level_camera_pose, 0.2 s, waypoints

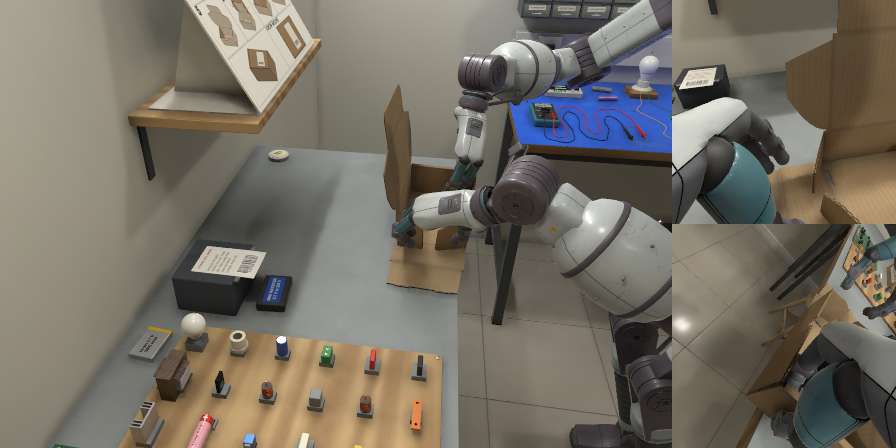R 276 628 1134, -20 96 21, -17 17 -97, 4, tips 22 48 151, 29 73 154, 6 72 153. L 178 591 859, 5 87 48, 99 3 -15, 65, tips 21 -15 153, 30 -101 155, 5 -100 154. Base. Camera 1467, -1 55 84, 100 1 0
R569657534480596521483517403004t500500500i500500500m500500500 L545648465505587548599503485065t500500500i500500500m500500500 B500500500

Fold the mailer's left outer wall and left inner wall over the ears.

R569657534480596521483518403000t505523491i500481492m500493497 L545648465505587548599503486065
